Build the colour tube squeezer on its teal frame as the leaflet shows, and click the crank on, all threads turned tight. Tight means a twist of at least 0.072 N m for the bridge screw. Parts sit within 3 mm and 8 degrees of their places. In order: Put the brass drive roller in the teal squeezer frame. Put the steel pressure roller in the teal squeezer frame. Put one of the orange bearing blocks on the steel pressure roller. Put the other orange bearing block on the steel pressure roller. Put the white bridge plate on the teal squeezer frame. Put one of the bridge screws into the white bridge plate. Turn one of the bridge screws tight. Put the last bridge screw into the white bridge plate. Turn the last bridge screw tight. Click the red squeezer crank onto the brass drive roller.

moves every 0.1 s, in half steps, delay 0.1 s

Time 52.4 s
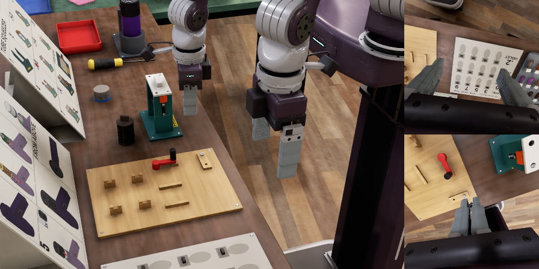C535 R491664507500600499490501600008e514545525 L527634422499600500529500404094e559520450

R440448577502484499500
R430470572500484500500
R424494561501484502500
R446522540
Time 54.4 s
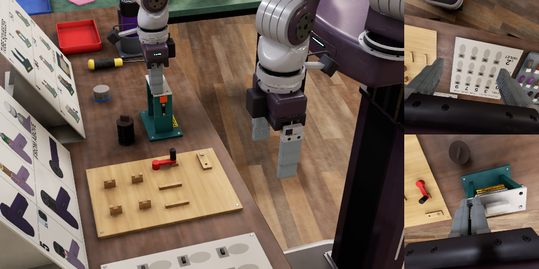C535 R472664525499600499476501597008e502545541 L527634422499600500529500404094e559520451

R501500502
hold
R501500502
R501502502
R501504502
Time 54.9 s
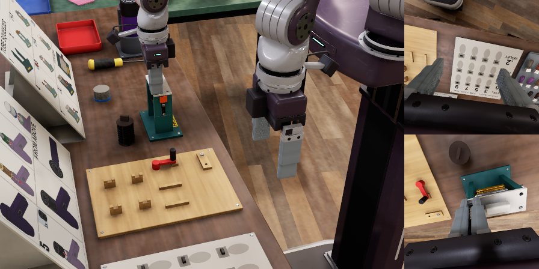C535 R472664525499600499476501597008e502545541 L527634422499600500529500404094e559520450

R501502502
hold
hold
R501502502500546500500
R501502502500594500500
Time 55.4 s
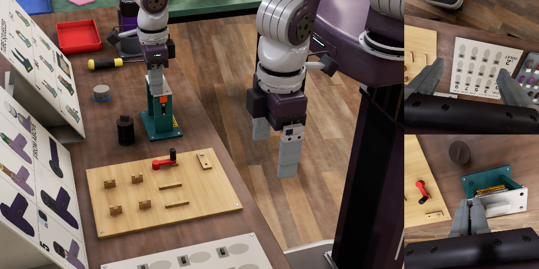C535 R472664525499600499476501597008e502546540 L527634422499600500529500404094e559520450

R501502502500612500500
R501502502500614500500
R501502502500614500500
R501502502499614498500
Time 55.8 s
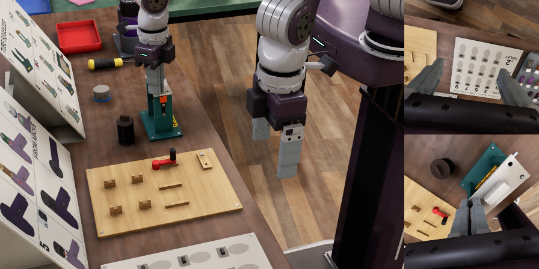C535 R472664525499600499549501587008e502546540 L527634422499600500529500404094e559520450

R501502502499616498500
R501502502500616500500
R501502502500614500500
R501502502500614500500
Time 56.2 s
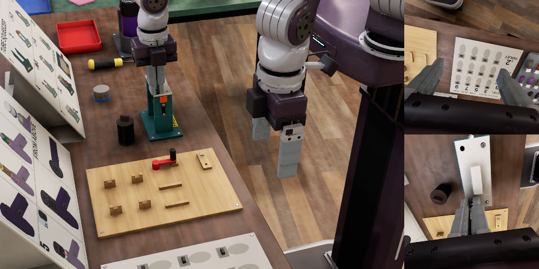C535 R472664525499600499598501522008e502546541 L527634422499600500529500404094e559520450

R501502502499614498500
R501502502499614498500
R501502502500614500500
R501502502500616500500
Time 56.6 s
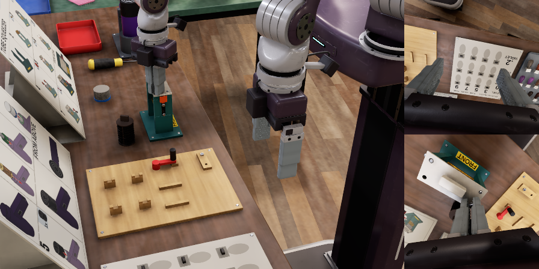C535 R472664525500600499582500442008e502546541 L527634422499600500529500404094e559520450

R501502502500616500500
R501502502500614500500
R501502502498612501500
R501502502498612501500
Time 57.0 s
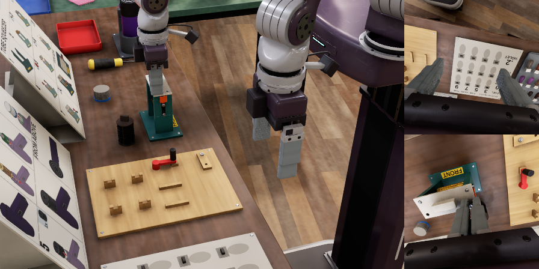C535 R472664525499600500510500401008e502546540 L527634422499600500529500404094e559520450

R501502502499616498500
R501502502499616498500
R501502502500616500500
R501502502500616500500
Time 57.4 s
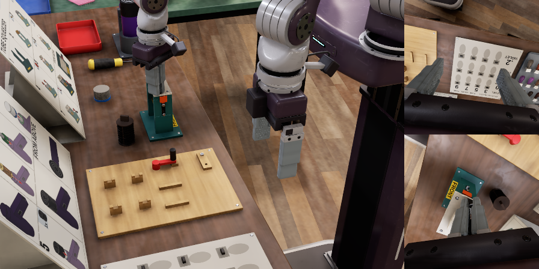C535 R472665525500600499433499425008e502546541 L527634422499600500529500404094e559520450

R501502502500614500500
R501502502500614500500
R501502502500614500500
R501502502500614500500
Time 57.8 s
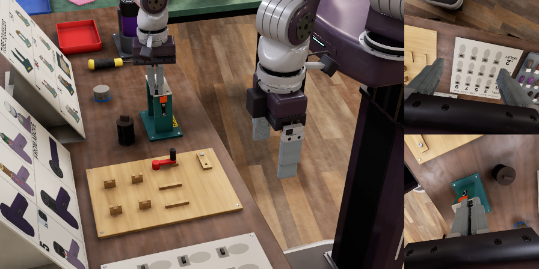C535 R472665525500600499400500500008e502546541 L527634422499600500529500404094e559520450

R501502502500616500500
R501502502500608500500
R501502502500568500500
hold
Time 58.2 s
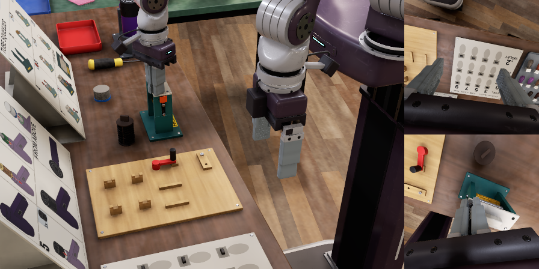C535 R472665525500600499431501573008e502546541 L527634422499600500529500404094e559520450

hold
hold
R501502502500502500510
R501502502500502500505
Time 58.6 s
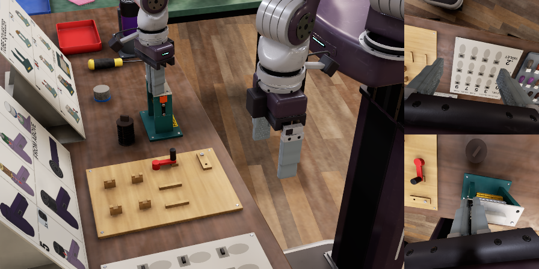C535 R472665525500600499440501580008e502546541 L527634422499600500529500404094e559520450

hold
R503500501
R503500501501472502500
R503500501501426502500
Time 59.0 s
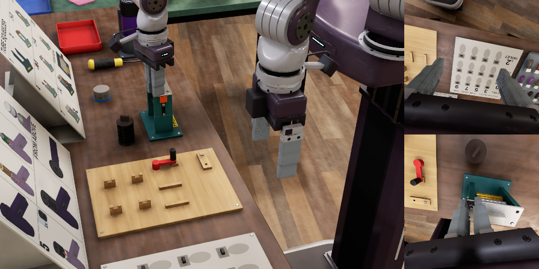C535 R472665525500600499439500579013e502546541 L527634422499600500529500404094e559520450

R501500502500392500500
R501500502498382501500
R501500502498380501500
R501500502500378500500
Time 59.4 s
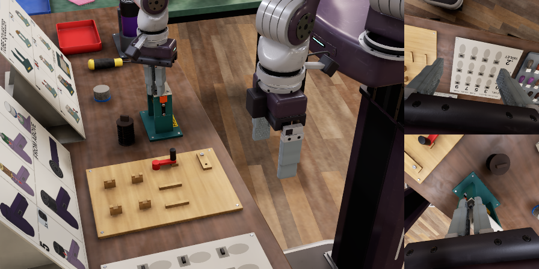C535 R472665525499600499401499514013e502546540 L527634422499600500529500404094e559520450

R501500502500378500500
R501498502500378500500
R501498502499380503500
R503500501498382501500
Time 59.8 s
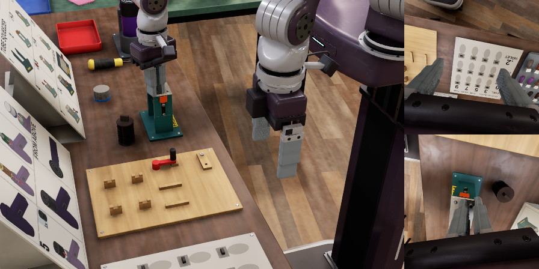C535 R472665525499600499428499431013e502546540 L527634422499600500529500404094e559520450

R503498501500380500500
R501498502501380502500
R501500502501380502500
R501498502500380500500
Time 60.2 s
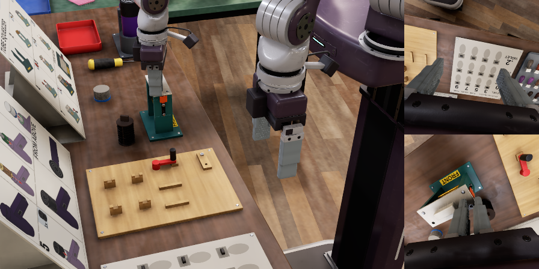C535 R472665525499600499508499400013e502546541 L527634422499600500529500404094e559520451

R501498502500380500500
R501498502500378500500
R503498501501380502500
R503498501501382502500
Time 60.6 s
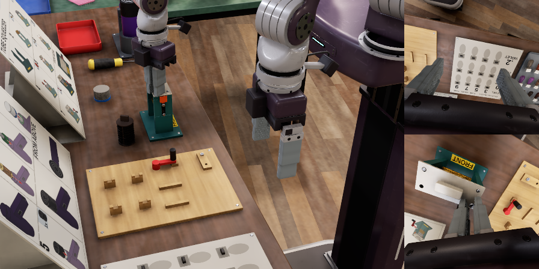C535 R472665525500600499583500444013e502546541 L527634422499600500529500404094e559520450

R503498501500380500500
R501498502500378500500e493498498 Le501500502
R501500502500380500500
R501500502498382501500
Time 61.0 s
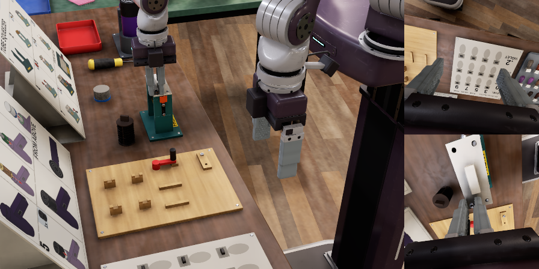C535 R472665525499600499595501530013e502546540 L527634422499600500529500404094e559521451

R503498503499380503500
R503498503501380502500
R503498501501380502500
R501498502500380500500
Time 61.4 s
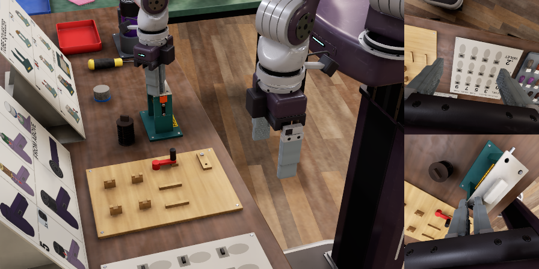C535 R472665525499600499538501593013e502546540 L527634422499600500529500404094e559521451

R501498502500406500487
R501500502498454501500
hold
hold
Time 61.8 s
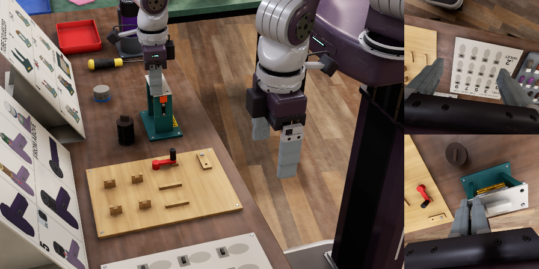C535 R472665525499600499484501599008e502546541 L527634422499600500529500404094e559521451

R503500501500528500500
R503500501500576500500
R503498501500608500500
R503498501499618498500
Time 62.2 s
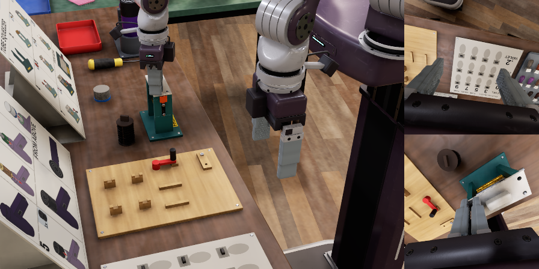C535 R472665525499600499520501598008e502546541 L527634423499600500529500404094e559521451

R503498501499620498500
R502498499500620500500
R502498499500620500500
R502498499499620498500
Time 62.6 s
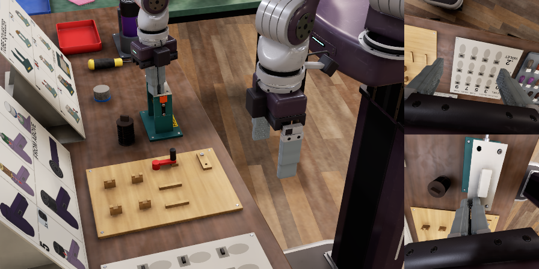C535 R472665525499600499589501546008e502546540 L527634423499600500529500404094e559521451

R500498500499622498500
R500498500499622498500
R500498500500620500500
R500498500498622501500
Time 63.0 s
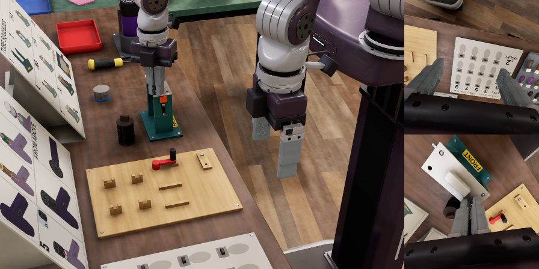C535 R472665526500600500591500459008e502546540 L527634422499600500529500404094e559521451

R500498500498620501500
R500498500500622500500
R500498500500622500500
R500498500498620501500
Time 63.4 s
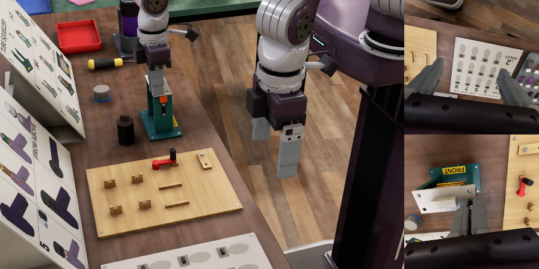C535 R472665525499600500525500403008e502546540 L527634422499600500529500404094e559521451

R500498500498620501500
R500498500498620501500
R500498500500620500500
R501498502500620500500
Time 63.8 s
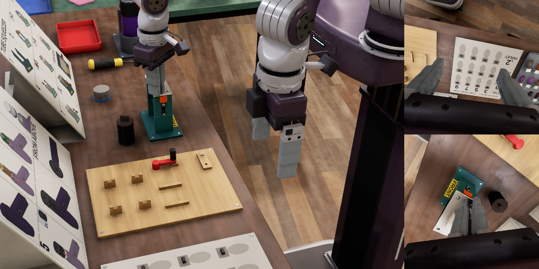C535 R472665525499600499440499420008e502546540 L527634422499600500529500404094e559521451

R501498502498622501500
R501498502498622501500
R501498502500620500500
R501498502500620500500
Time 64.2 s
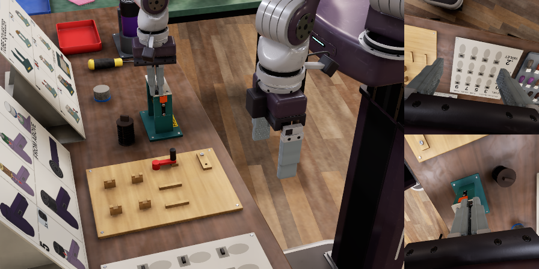C535 R472665525499600499400499496008e502546541 L527634422499600500529500404094e559521451

R501498502500622500500
R501498502500622500500
R501498502500594500500
R501498502500548500500
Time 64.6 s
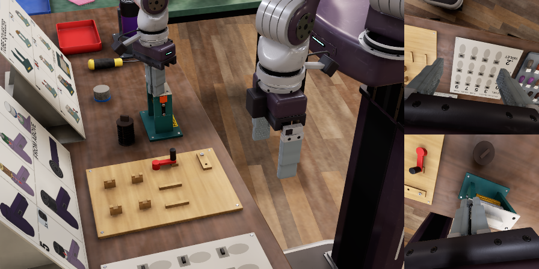C535 R472665525499600499433500574008e502546540 L527634422499600500529500404094e559521451

hold
hold
R501498502500500500510
R501498502500500500505
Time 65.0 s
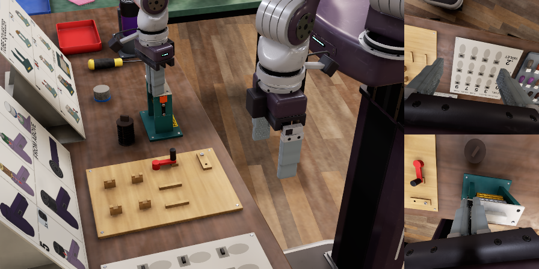C535 R472665525499600499442500582010e502546540 L527634422499600500529500404094e559521451

R503498501500492500500
R503498501500450500500
R503498503498404501500
R503498503498384501500
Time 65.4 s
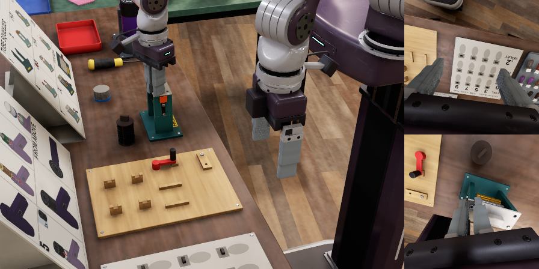C535 R472665525499600499424500565013e502546540 L527634422499600500529500404094e559521451

R503498501501382502500
R500498500501378502500
R501498502500378500500
R501500502500380500500
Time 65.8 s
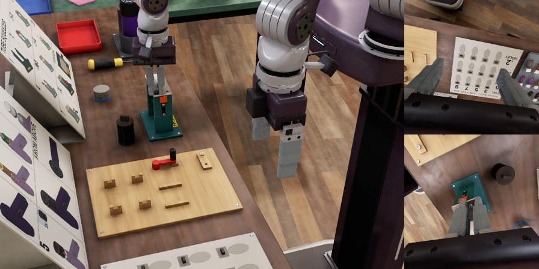C535 R472665525499600499402499481013e503546540 L527634422499600500529500404094e559521451

R501500502500380500500
R503498501500380500500
R503498503500380500500
R503498501500378500500e493496498 Le501500502
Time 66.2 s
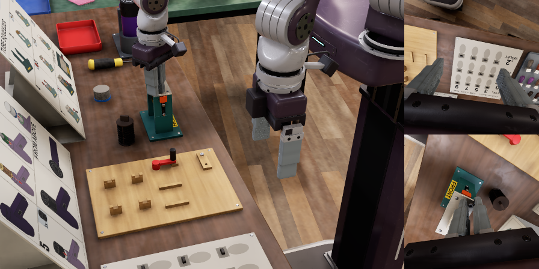C535 R472665525499600499453499412013e503546541 L527634422499600500529500404094e559521451

R501498502500378500500
R501500502498378501500
R503500501498380501500
R503498501501380502500
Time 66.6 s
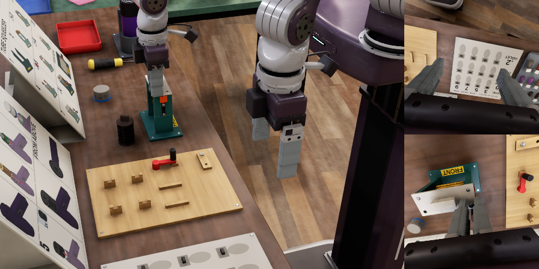C535 R472665525500600499539499408013e502546540 L527634422499600500529500404094e559521451

R501498502501378502500
R501498502501380502500
R501498502500380500500
R503498501500380500500
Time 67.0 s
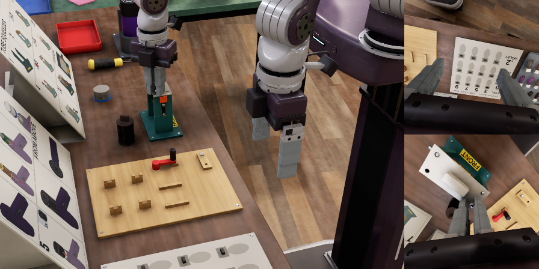C535 R472665525499600499596500473013e502546540 L527634422499600500529500404094e559521451

R503498501501380502500
R501498502499378503500
R501498502500380500500
R501500504500380500500
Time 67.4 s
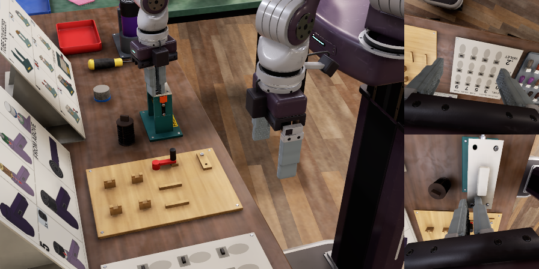C535 R472665525499600499581501559013e502546540 L527634422499600500529500404094e559521451

R503500501501378502500
R503498501499378503500
R503498501498388501487
R501498502500430500500
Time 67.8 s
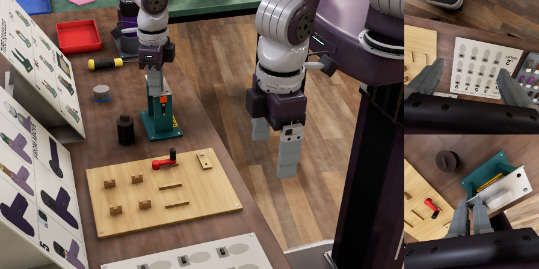C535 R472665525499600499505501600012e502546540 L527634422499600500529500404094e559521451

hold
hold
R501498502500508500500
R501498502498550501500
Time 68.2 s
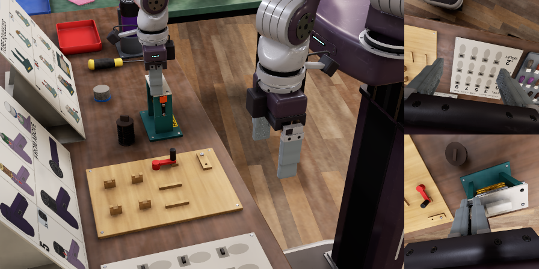C535 R472665525500600499485500599008e502546540 L527634423499600500529500404094e559521451

R501498502500594500500
R501498502500616500500
R501498502500620500500
R500498500500622500500
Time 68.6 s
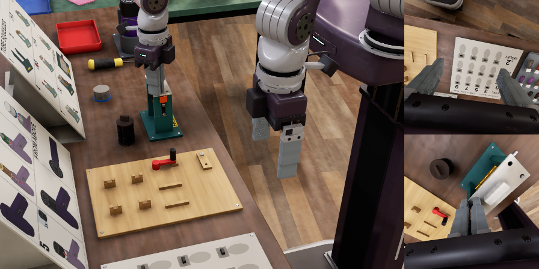C535 R472665525499600499551501586008e502546541 L527634422499600500529500404094e559521451

R500498500500620500500
R500498500500620500500
R501498502499620498500
R501498502499620498500
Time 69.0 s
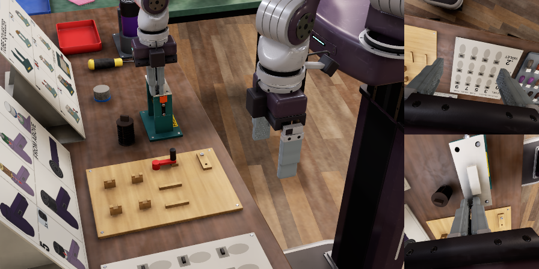C535 R472665525499600499599501515008e502546540 L527634423499600500529500404094e559521451

R501498502500622500500
R500498500500620500500
R500498500500622500500
R500498500500620500500
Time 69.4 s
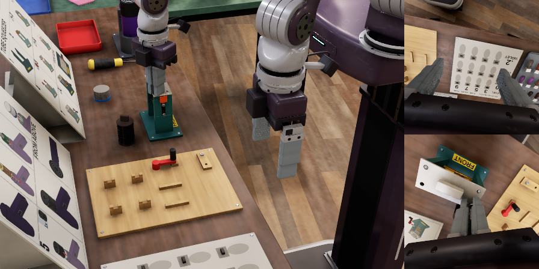C535 R472665525499600500573500431008e502546540 L527634422499600500529500404094e559521451

R500498500498620501500
R501498502498620501500
R501498502498620501500
R501498502500622500500
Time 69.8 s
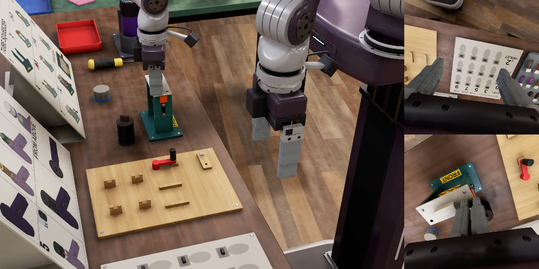C535 R472665525499600499492499400008e502546540 L527634422499600500529500404094e559521451

R501498502499620498500
R500498500498620501500
R501498502500620500500
R501498502500620500500
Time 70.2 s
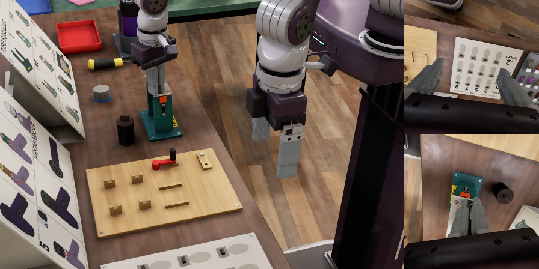C535 R472665525499600499417499444008e502546540 L527634423499600500529500404094e559521451

R501498502500620500500
R501498502500622500500
R501498502500620500500
R501498502500620500500
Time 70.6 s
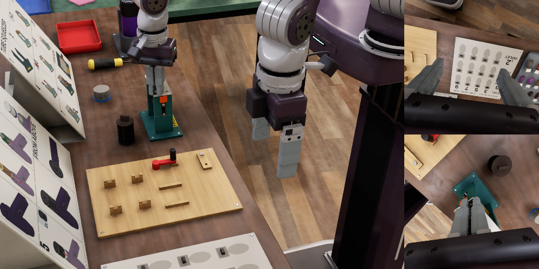C535 R472665525500600499405500530008e502546541 L527634422499600500529500404094e559521451

R501498502500612500500
R501498502500570500500
R501498502500526500500
hold
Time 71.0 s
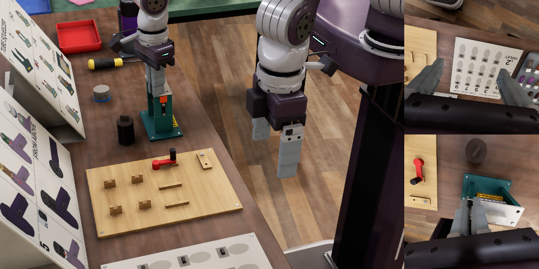C535 R472665525500600499442501581008e502546541 L527634422499600500529500404094e559521451

hold
R501498502501500502510
R501498502501500502505
hold
R503498501
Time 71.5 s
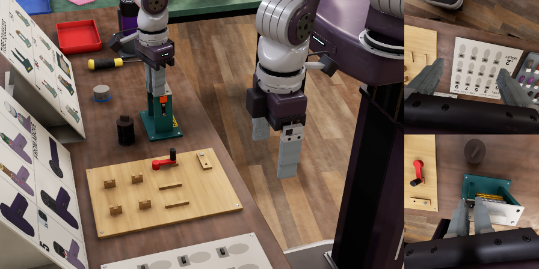C535 R472665525499600499442500582013e502546540 L527634422499600500529500404094e559521451

R503498501500474500500
R503498501500426500500
R501498502500392500500
R501498502498380501500
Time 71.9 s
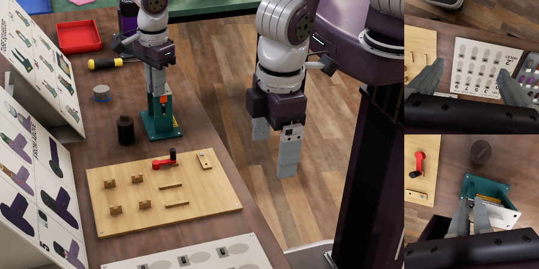C535 R472665525499600499424500565013e502546540 L527634422499600500529500404094e559521451

R503498501498380501500
R503498501500378500500
R503500501501378502500
R501500502500380500500
